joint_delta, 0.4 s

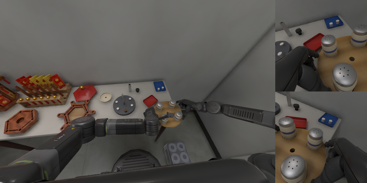R joints 52 79 -94 101 105 -10 -2, 377 -336 28, -7 41 -91, 99 16 -1, 76, tips 17 -13 123, 16 111 121, 6 44 75, -10 40 66, -22 39 60. L joints 45 2 -93 95 1 -81 116, 352 -163 24, 8 -39 -92, -98 -18 -1, 72, tips 17 13 123, 16 -103 125, 6 -44 75, -10 -40 66, -22 -39 60. Torso joints 347. Base. Head -6 50. Camera 73 -12 653, 63 -6 -78, -10 -99 0

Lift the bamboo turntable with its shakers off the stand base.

R449479535477576513412484t518525504i508480506m500500500l500500500 L488496496480488529508483t518476504i506523505m500500500r500500500l500500500 B500500500 E500499
